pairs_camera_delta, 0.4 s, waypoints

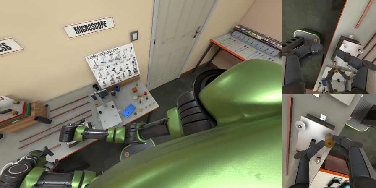R -435 288 701, 0 52 85, 85 45 -28, 17, tips 0 -18 145, 12 16 147, -12 17 146. L -526 390 571, 0 52 85, -66 -64 39, 30, tips 0 24 130, 12 -23 131, -12 -23 131. Base. Camera 879, 0 -52 -85

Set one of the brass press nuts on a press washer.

R: position x=-6 y=+7 z=-1 rotation rx=+0.0 ry=-0.5 rz=-0.2 grip=-14 thumb thumb_x=+0 thumb_y=+12 thumb_z=-5 index index_x=+0 index_y=-10 index_z=-4 middle middle_x=+0 middle_y=-11 middle_z=-4 | L: position x=+1 y=-1 z=+0 rotation rx=-0.4 ry=+0.1 rz=+0.6 grip=+1 thumb thumb_x=+0 thumb_y=+0 thumb_z=+0 index index_x=+0 index_y=+0 index_z=+0 middle middle_x=+0 middle_y=+0 middle_z=+0 | base forward=+0 left=+0 turn_left=+0.0
